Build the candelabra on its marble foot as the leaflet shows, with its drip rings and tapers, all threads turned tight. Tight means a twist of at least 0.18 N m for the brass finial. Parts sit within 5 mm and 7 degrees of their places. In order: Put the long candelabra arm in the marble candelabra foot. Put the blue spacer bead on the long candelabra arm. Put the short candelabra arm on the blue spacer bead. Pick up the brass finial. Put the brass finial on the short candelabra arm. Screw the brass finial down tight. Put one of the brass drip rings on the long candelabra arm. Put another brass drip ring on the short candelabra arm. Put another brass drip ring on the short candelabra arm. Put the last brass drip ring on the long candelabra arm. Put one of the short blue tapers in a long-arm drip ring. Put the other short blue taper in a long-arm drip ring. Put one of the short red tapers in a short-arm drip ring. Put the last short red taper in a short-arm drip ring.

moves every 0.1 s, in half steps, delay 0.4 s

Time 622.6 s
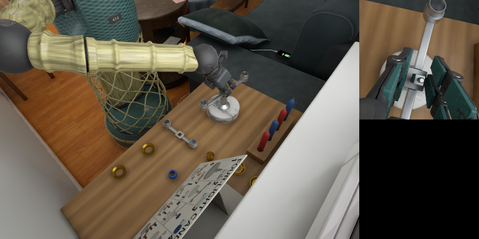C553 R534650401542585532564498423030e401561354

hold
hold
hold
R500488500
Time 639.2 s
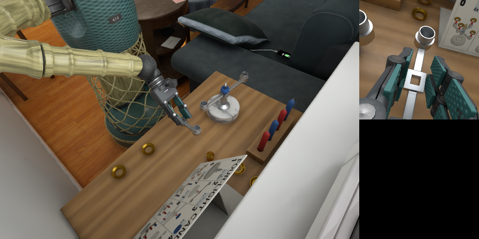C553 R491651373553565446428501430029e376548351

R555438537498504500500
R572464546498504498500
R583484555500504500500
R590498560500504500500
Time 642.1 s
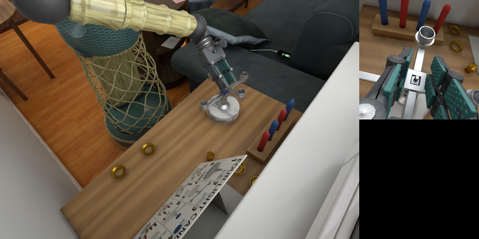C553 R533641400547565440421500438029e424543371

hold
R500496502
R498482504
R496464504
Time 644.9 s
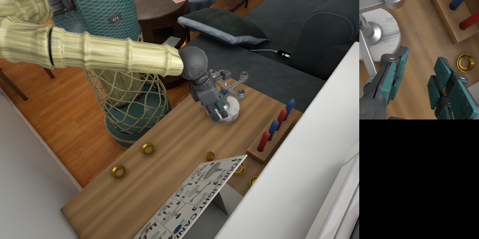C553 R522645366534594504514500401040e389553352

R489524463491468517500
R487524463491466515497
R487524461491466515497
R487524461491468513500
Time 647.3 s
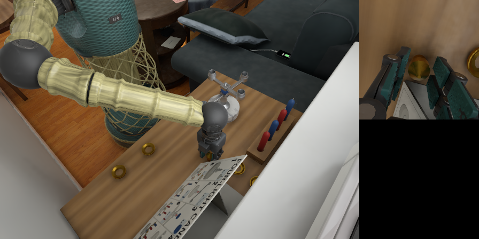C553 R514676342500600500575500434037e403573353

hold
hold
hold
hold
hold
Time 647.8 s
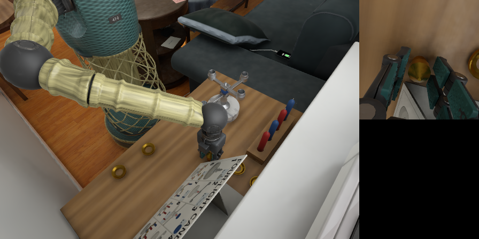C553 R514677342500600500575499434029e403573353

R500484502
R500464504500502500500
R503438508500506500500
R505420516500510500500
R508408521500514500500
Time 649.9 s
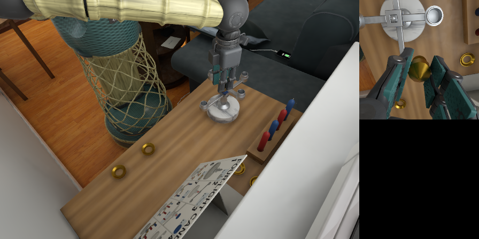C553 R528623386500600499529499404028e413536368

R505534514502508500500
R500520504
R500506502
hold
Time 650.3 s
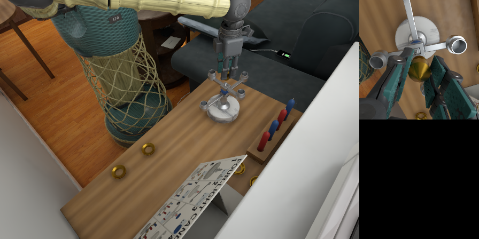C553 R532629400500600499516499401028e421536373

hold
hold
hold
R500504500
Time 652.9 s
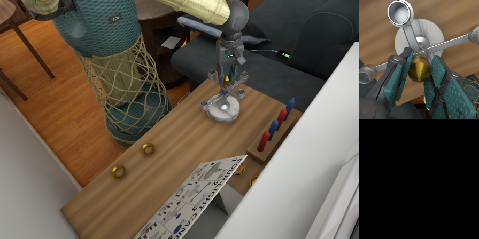C553 R533636401501600500400501505028e427522386

R496500498500604500500
R496500498498598500500
R496500498498564502500
R496500498498528502512
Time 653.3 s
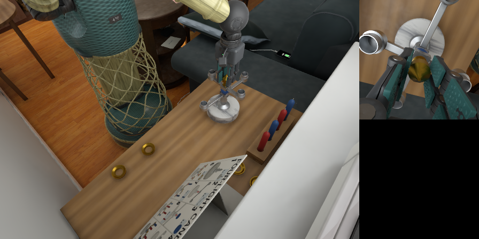C553 R533636400501600500440501580028e433512399

hold
hold
hold
hold
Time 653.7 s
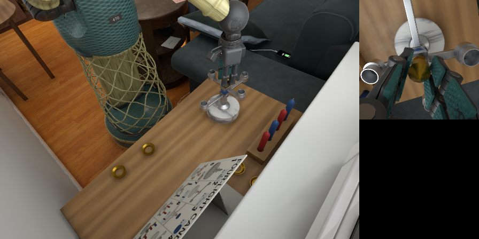C553 R533636400501600500484501599028e435508407

hold
hold
R500500502500454500500e492510477
R500500502500408500500
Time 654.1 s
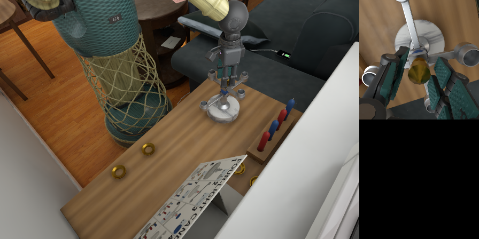C553 R532636400501600499485501599040e436507408

R498500498500392500500
R498500498500390502500
R500500502500390502500
R502500502500390500500e480540450
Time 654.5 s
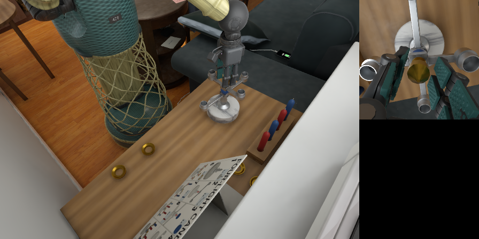C553 R532636400501600499453501588040e434510403

R500500500500390500500
R500500500500390500500
R500500500500390500500
R500502500500390500500
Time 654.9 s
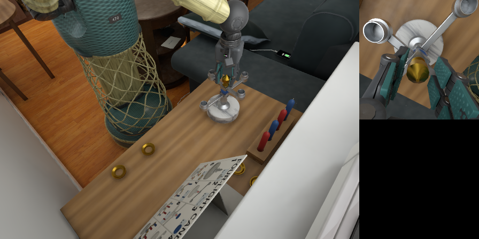C553 R532636400501600499403501525040e429518390

R500502502500390500500
R500500502500390500500
R500500502500392502500e492534477
R500500500498394502500
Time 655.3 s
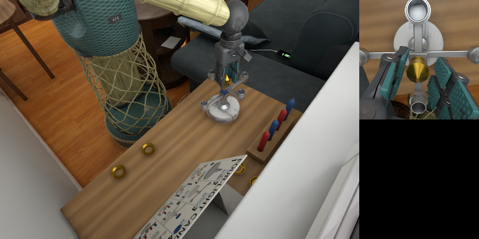C553 R532636400501600499411500454040e426526382

R500500500500396500500
R500500500500396500500
R498502500500396500500
R500500502500394500500
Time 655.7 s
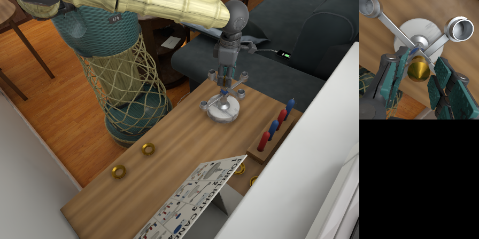C553 R532636400500600499484499401040e423536374

R500500502500396500500
R502500500500396500500
R500500500498394502500
R500500500498394502500
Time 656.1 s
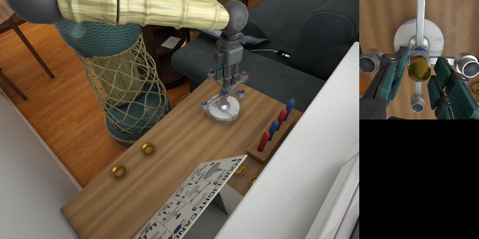C553 R532636400501600499550499414040e421542370

R500500502500396500500
R500500500500396500500
R500500500500394500500
R500500502500394500500
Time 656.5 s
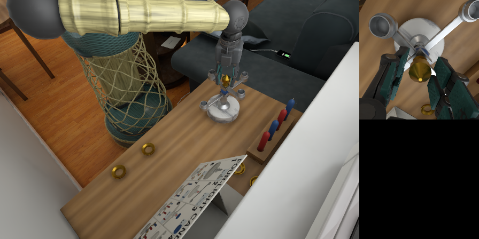C553 R532636400501600499597499476040e421549367

R500500502500396502500
R500500500498398502500
R502500500498410500500
R500500500500446500500
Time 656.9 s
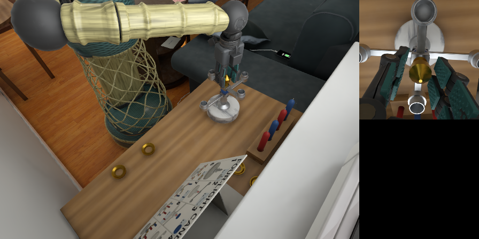C553 R532636400501600499579499561040e419556364

hold
R500500500500498500500
R500500502500500500481
hold
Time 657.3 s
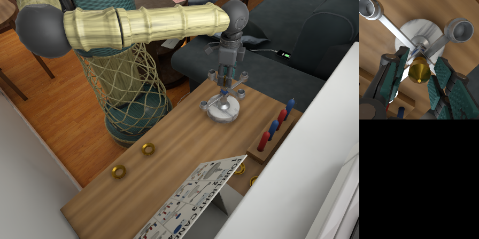C553 R532636400501600499530501595040e419560364

hold
hold
R498500500500510500500
R498500500500548500493
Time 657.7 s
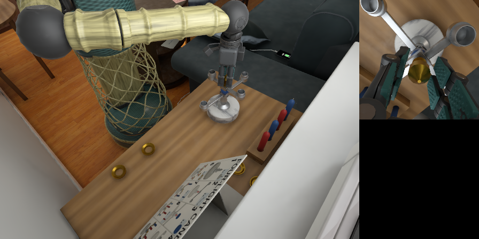C553 R532636400501600499528501596028e419560364

R498500500500586500500
R498500500500602500504
R498500498500606500500
R498500498500606500500
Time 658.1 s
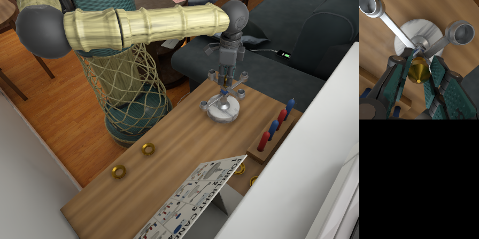C553 R532636400501600499543500590027e420559364

R498500498500606500500
R498500498500606500500
R498500498500606500500
R498498498500606500500
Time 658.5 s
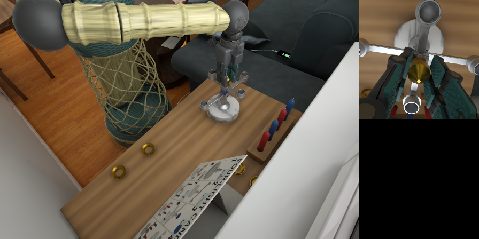C553 R533636400501600499594500535027e420554365

R498498498498606500500
R496498498498606500500
R496498498500606500500
R496498498500606500500
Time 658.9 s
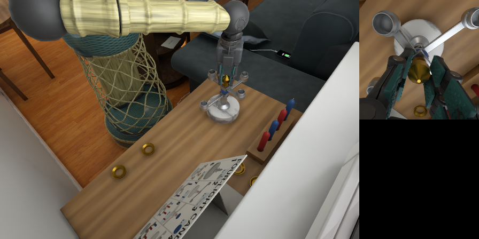C553 R533636400501600500594499467027e421550367

R496498498498606500500
R496498500498606500500
R496498500500606500500
R496498500500608500500e511456529
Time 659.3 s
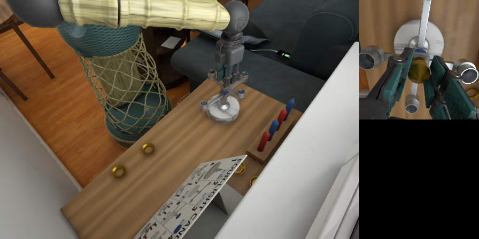C553 R533636400501600500533499406027e422542370

R496498500500610502500
R496498500500610502500
R496498500500610500500
R496498500500612500500
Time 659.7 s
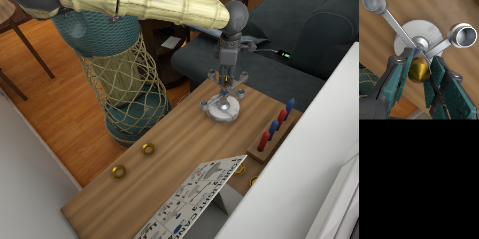C553 R533636400502600499456500410027e423534375

R498498500500612502500
R498498500500610502500e520452548
R498498500500610500500
R498498500498610500500
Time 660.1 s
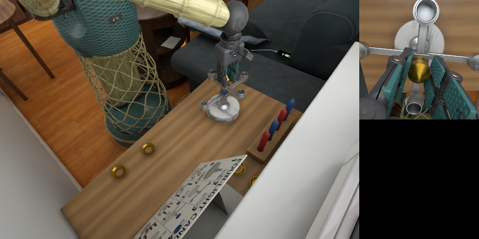C553 R533636400501600499404501472027e426526382

R498498500498612502500
R498498500500610502500
R498498500500610500500
R498498498500594500500
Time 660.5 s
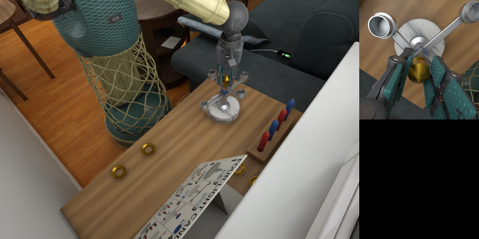C553 R533637400501600500414501552027e430516392

R498498498498558502500
R498498498498522502500
hold
hold
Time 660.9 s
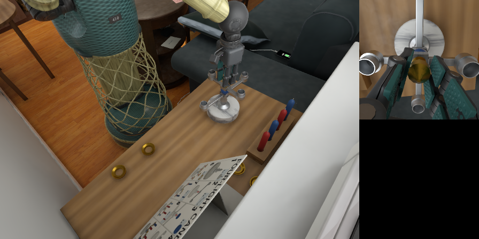C553 R533637400501600500476501597027e434509404

R498498498500500500513
hold
R498498500
hold
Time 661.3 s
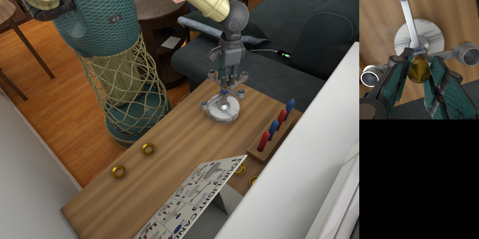C553 R533637400501600499486501599027e435509406

hold
hold
hold
R500500500500454500500e492510481
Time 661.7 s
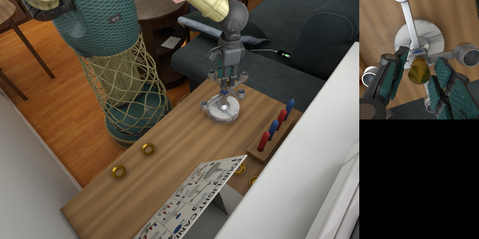C553 R532636400501600499486501599040e435508406

R500500500498408500500
R498500498500390500500
R500500500500390500500
R500500500500390500500
R500500502500390502500
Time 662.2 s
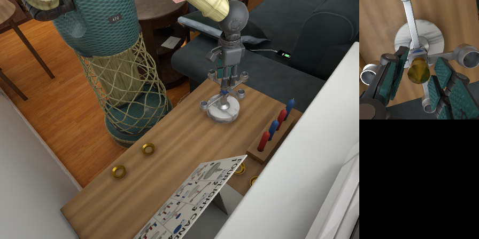C553 R532636400501600499463501593040e433511401

R500500500500390500500
R500500500500390500500
R500500502500390500500e487538465
R500500502500390500500
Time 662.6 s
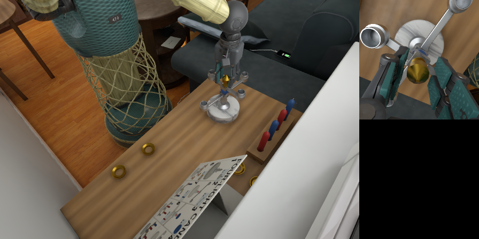C553 R532636400501600499406501535040e428520388

R500500502500390500500
R500500500500390500500
R500500500500392500500
R500500500498394500500
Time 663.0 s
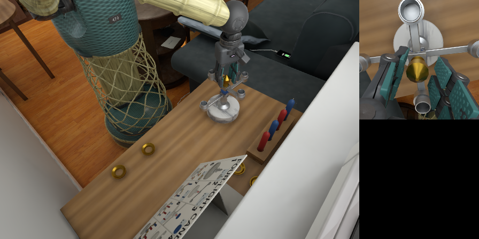C553 R532636400501600499407500463040e426527381

R500500502498394500500
R500500500500394502500
R500500500500396502500
R500502502500396500500
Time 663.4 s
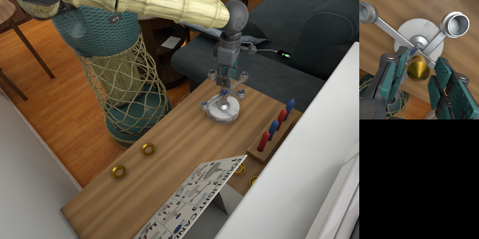C553 R532636400501600499474500404040e422537373

R500500502500396500500
R500500500500396500500
R502500500500396500500
R500502500500394502500
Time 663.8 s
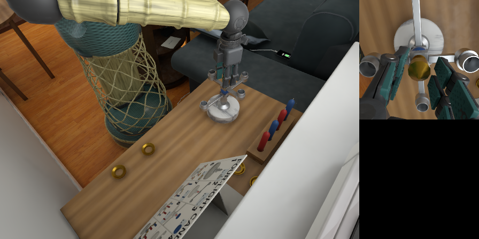C553 R532636400501600499551499414040e421545369

R500500502498394502500
R500498502498394500500
R500500502500396500500
R500500500500396500500
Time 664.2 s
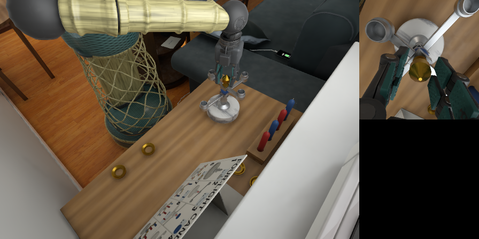C553 R532636400501600499597499475040e420552366

R500502500500396502500
R500500500500398500500
R500498500500410500500
R498500500500446500500
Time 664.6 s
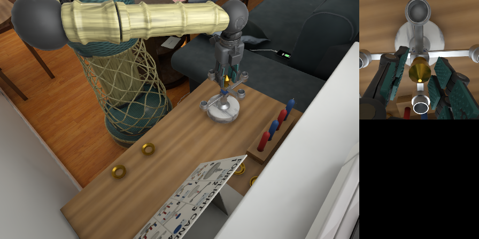C553 R532636400501600499585500552040e420557364

hold
R502500502500498500500
R500498500498500500480
R500500500
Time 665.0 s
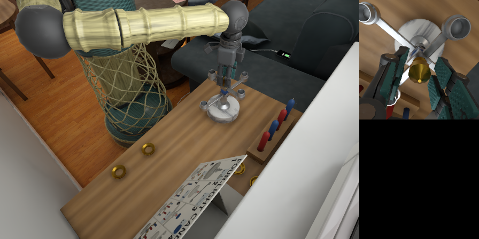C553 R532636400501600499532500595040e419560363

R500500500500500500500
hold
R500500500500510500500
R500500500500548500500
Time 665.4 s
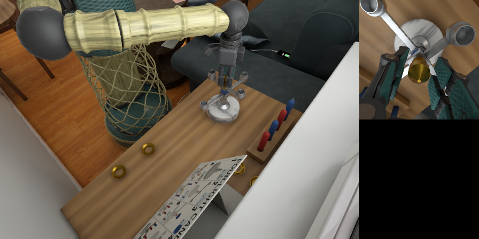C553 R532636400501600499529501596034e419560363

R500500500500586500500
R500500498500604500500
R500500498500606500500
R500500498500604498500
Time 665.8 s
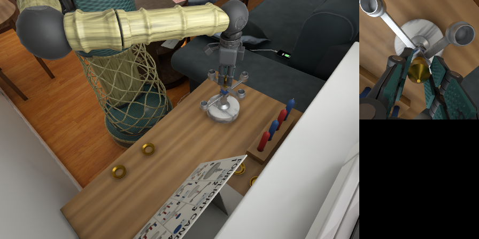C553 R532636400501600499536501593028e420559364

R498500498500604498500
R498500498500604498500
R498500498500604500500
R498500498500606500500
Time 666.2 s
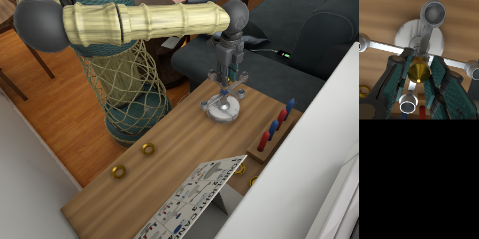C553 R532636400500600499590500543028e420554365

R498500498500606500500
R496500498500604500500
R496500498500604500500
R496500498500604500500
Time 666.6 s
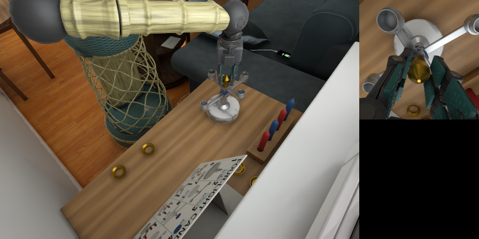C553 R533636401501600499594499466028e421549367

R496500498500604502500
R496500498500604502500
R498500500500606500500
R496500500500606500500e510458527
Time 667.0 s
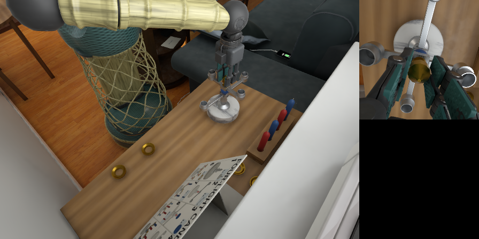C553 R533636400502600499542499409028e421543370

R496500500500608500500
R498500500500608502500
R498500500500610502500
R498500500500610502500
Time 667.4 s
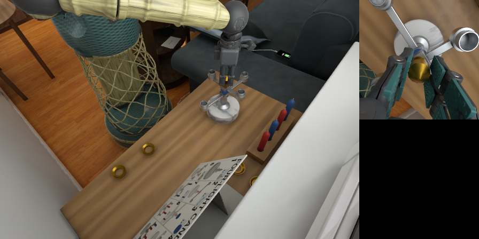C553 R533636400501600500465500406028e423535375

R496500500498610502500
R496500500498610502500
R498500500500610502500e522452550
R498500500500610502500
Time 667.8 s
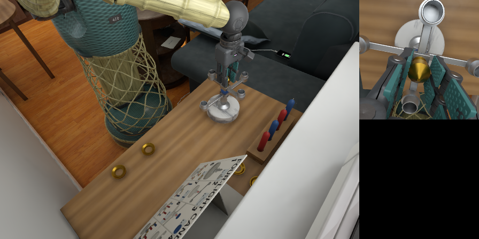C553 R533636400501600500412501453028e425529379

R498500500500610502500
R498500500500610502500
R498500500500608502500
R498500500498594502500
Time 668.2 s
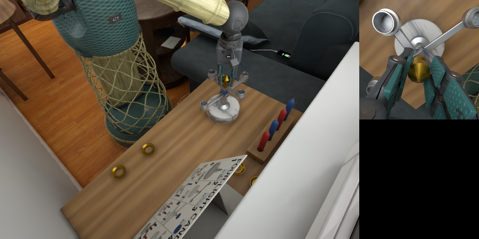C553 R533637400501600500410501543027e430518391

R498500500498556502500
R498500498498522500500
hold
hold
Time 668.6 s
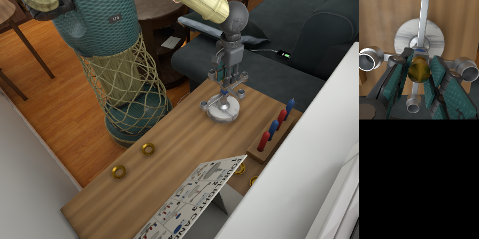C553 R533637400501600500469500595027e434510402

R498500498498498500512
hold
hold
R500500502500500500500
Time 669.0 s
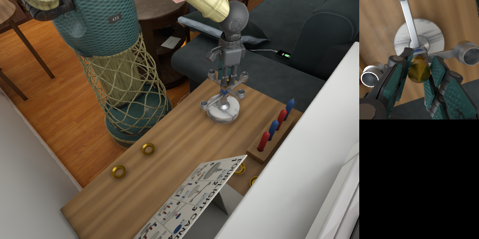C553 R533637400501600500486501599027e435509404

hold
hold
R500498500500454500500
R500498500500406502500
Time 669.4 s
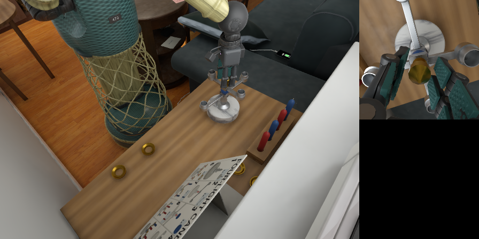C553 R532637400501600499486501599040e435509405

R500500498500390502500e477536446
R500502500500390500500
R500500504500392500500
R500500502500392500500
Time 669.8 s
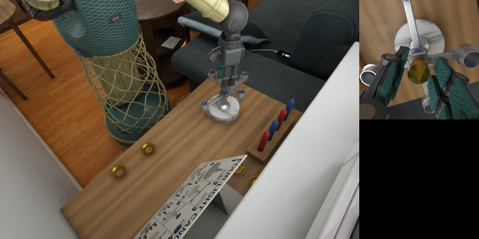C553 R532636400501600499463501593040e432512399

R500502500500390500500
R500500500500390500500
R500500502500388500500
R500500500500390500500
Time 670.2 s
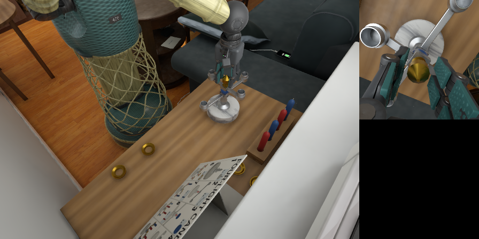C553 R532636400500600499406501535040e428521387

R500502500500390500500e489536471
R500500500500390500500
R500500502498392500500
R500500500498394500500
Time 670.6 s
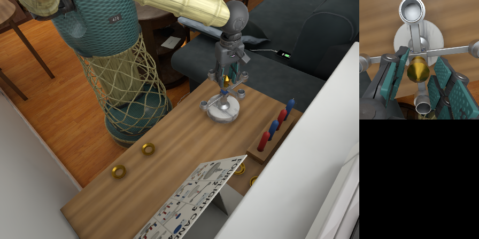C553 R532636400501600499407500463040e425528380

R500500500500394502500
R500500500500396502500
R500500502500396500500
R500500502500396500500
